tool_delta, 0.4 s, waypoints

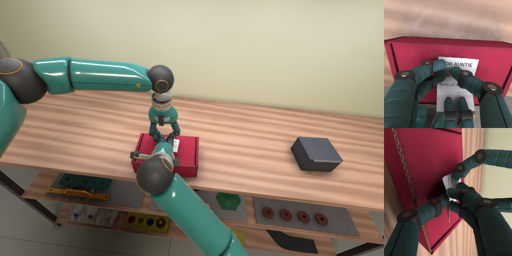R -56 481 379, 0 64 77, 9 -77 63, 0, tips 0 -6 144, 12 6 146, -12 5 146. L -68 488 440, 1 100 0, 100 -1 -4, 6, tips 0 12 145, 12 -11 146, -12 -11 147. Base. Camera 578, 4 70 71, 100 -6 0

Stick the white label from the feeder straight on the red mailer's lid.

R500499501500500500500t500520488i500481489m500482490 L500500513500500500501t500500500i500500500m500499500 B500500500
